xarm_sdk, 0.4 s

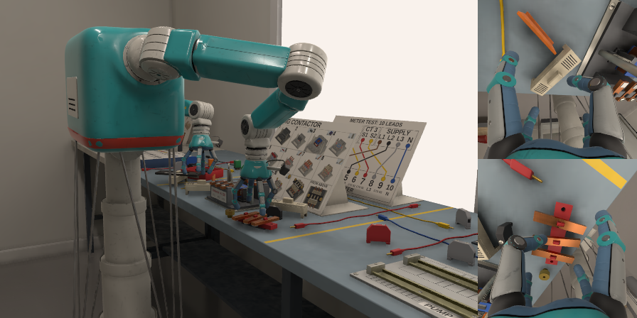R 307 -225 60, 0 0 -100, -97 25 0, 65, tips 0 -29 123, 75 0 122, 0 50 123, -76 0 122. L 317 196 84, -10 -22 -97, 88 -47 1, 70, tips 0 29 123, 76 0 122, 0 -55 123, -76 0 122. Base. Camera -297 -1329 381, 44 88 -15, 89 -45 0
right.set_servo_cartesian([306.6, -225.5, 60.0, 179.8, 0.2, -104.4])
right.set_gripper_position(440)
right.move_thumb(0.0, -29.2, 122.9)
right.move_index(75.2, 0.0, 122.2)
right.move_middle(0.0, 49.5, 122.8)
right.move_ring(-75.9, 0.0, 121.7)
left.set_servo_cartesian([317.3, 196.3, 83.7, 179.2, 14.3, 62.1])
left.set_gripper_position(472)
left.move_thumb(0.0, 28.5, 122.7)
left.move_index(75.7, 0.0, 121.5)
left.move_middle(0.0, -54.9, 123.4)
left.move_ring(-75.7, 0.0, 121.5)
base.move(0.0, 0.0, 0.0)

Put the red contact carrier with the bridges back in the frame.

right.set_servo_cartesian([307.2, -225.6, 40.4, 179.8, 0.1, -104.5])
right.set_gripper_position(377)
right.move_thumb(0.0, -29.8, 123.0)
right.move_index(96.2, 0.0, 108.2)
right.move_middle(0.0, 37.4, 122.8)
right.move_ring(-95.9, 0.0, 108.7)
left.set_servo_cartesian([317.3, 196.3, 83.6, 179.2, 14.3, 62.0])
left.set_gripper_position(474)
left.move_thumb(0.0, 28.4, 122.7)
left.move_index(76.1, 0.0, 121.4)
left.move_middle(0.0, -55.1, 123.6)
left.move_ring(-76.1, 0.0, 121.4)
